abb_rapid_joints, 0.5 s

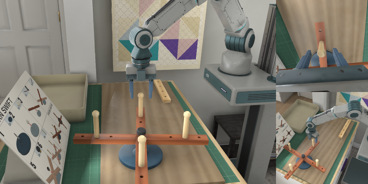R joints -40 44 -21 85 19 55 -69, 580 261 985, -2 1 -100, -99 14 2, 60. Torso joints 586. Base. Camera 734 1203 1418, -14 -91 -40, -99 14 1
MoveAbsJ [-39.9,44.0,-20.9,85.3,18.9,55.0,-68.6], vmax, fine, tool0;
g_MoveTo 60.3;
Set_torso [586.0];
Set_base [0.0,0.0,0.0];

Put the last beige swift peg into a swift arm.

MoveAbsJ [-42.8,34.2,-24.1,89.0,16.3,61.0,-67.5], vmax, fine, tool0;
